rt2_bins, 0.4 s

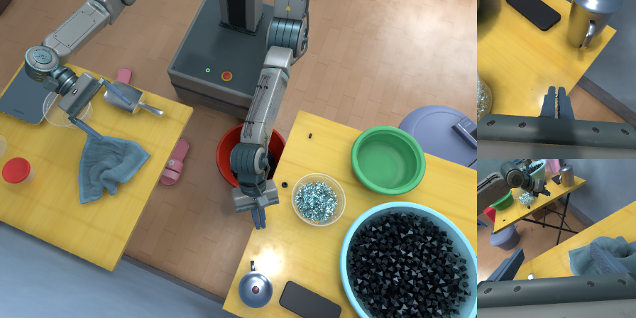R 667 -59 147, 20 85 -48, 90 -35 -25, 110. L 773 400 37, 53 36 -77, 56 -83 0, 4. Camera 883 411 919, -28 -14 -95, -36 93 -3

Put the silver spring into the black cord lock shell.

0 128 128 128 128 128 128 0 78 136 132 127 127 207 243
